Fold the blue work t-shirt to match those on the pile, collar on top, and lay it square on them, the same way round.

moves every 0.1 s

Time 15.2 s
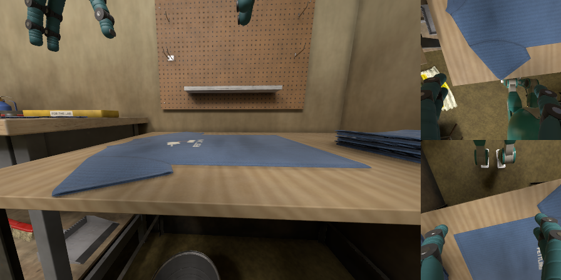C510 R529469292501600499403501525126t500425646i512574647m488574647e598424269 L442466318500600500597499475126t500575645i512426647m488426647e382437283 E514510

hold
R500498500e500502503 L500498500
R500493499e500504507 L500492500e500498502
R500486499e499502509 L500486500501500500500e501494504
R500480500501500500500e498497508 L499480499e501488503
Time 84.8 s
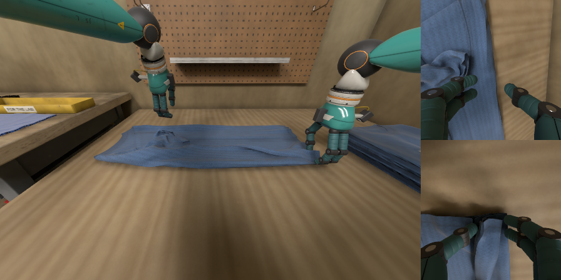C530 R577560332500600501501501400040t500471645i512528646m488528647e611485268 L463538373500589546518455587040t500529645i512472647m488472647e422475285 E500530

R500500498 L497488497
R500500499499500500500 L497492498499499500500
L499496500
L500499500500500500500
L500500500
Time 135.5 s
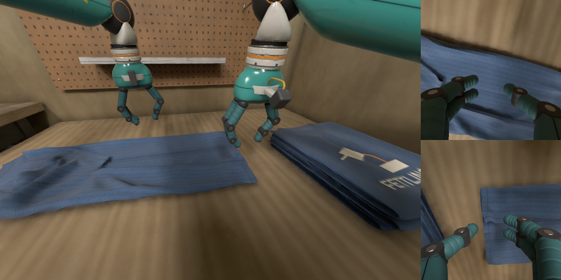C530 R520540320498599511402500480037t500472645i512527647m488526647e585497277 L450539351499599510591496541037t500528645i512473646m488473646e410470282 E501530

R469500498500496501500 B503483483
R469500498501497501500 B504483484
R470500498501497500500 B504483484
R470500498500497500500 B503483484
R470500497500497500500 B503484484
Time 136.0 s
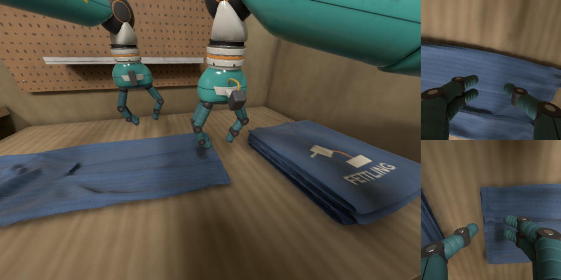C530 R504540319497599512403500474037t500472645i512527647m488526647e572497281 L450539350499600510591496541037t500528645i512473646m488473646e410470282 E501530

R471500496500497500500 B503484484
R472499497500497500500 B503484485
R473500497500497500500 B503485485
R474500496500497500500 B503486486
R474500496500497500500 B503486486
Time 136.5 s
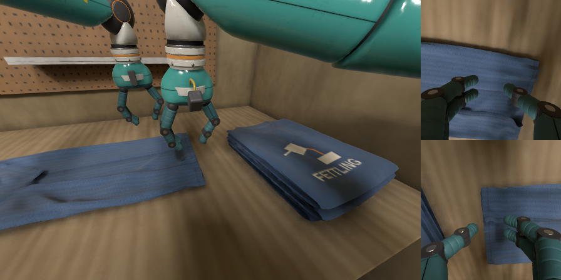C530 R489540317497599511405500468037t500472645i512527647m488526647e558495282 L450539350499599510591496541037t500528645i512473646m488473646e410470282 E501530

R475500496500497501500 B503486487
R478500496 B502487487
R479500496500498500500 B502488488
R479499496501497500500 B502489489
R480500496501497500500 B502489490
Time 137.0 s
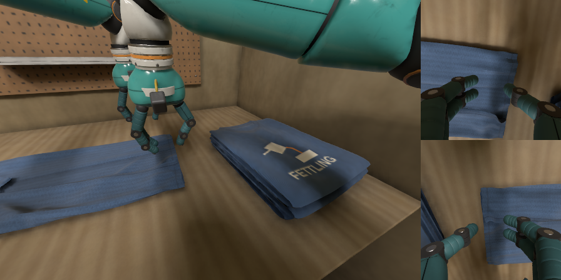C530 R476539314495599511407500464037t500472645i512527647m488526647e547494282 L450539350499599510591496541037t500528645i512473646m488473646e410470282 E501530

R482501496500498500500 B502490490
R484500496 B502490491
R485499497500499500500 B502491491
R487500497500498500500 B502492492
R488500497 B502494493
